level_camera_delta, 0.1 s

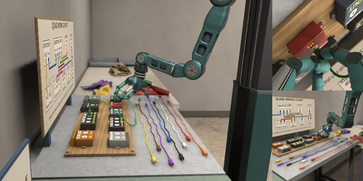R -81 365 1297, -69 64 -33, -52 -76 -38, 10, tips 0 14 133, 13 8 151, -10 6 150. Base. Camera 1310, 1 24 97, 100 -3 0

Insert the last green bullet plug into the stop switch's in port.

R500504500500500499514t500501497i508505499m490506498 B500500500
